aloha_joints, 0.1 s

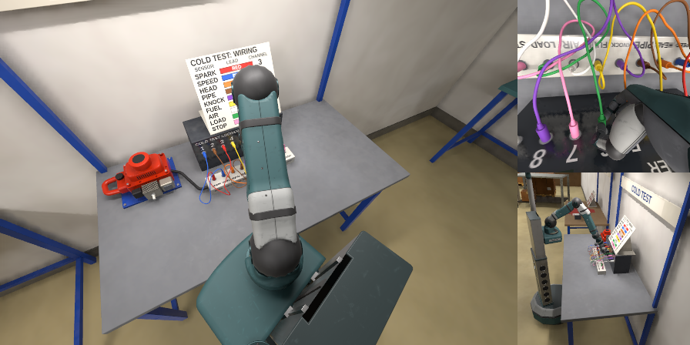R joints 36 45 109 -11 -148, 535 -384 126, 53 -78 -33, 10 45 -89, 2, tips 19 34 106, 18 57 108, 6 45 63. Torso joints 747. Base. Head -46 54. Camera -10 120 849, 42 -42 -80, -71 -70 0
[0.629, 0.785, 1.904, -0.188, -2.589, 0.02, 0.019, 0.034, 0.106, 0.018, 0.057, 0.108, 0.006, 0.045, 0.063, 0.747, 0.000, 0.000, 0.000, -0.795, 0.936]

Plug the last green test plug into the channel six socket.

[0.626, 0.796, 1.869, -0.168, -2.581, 0.00, 0.019, 0.051, 0.096, 0.022, 0.041, 0.097, 0.006, 0.044, 0.063, 0.747, 0.000, 0.000, 0.001, -0.794, 0.936]
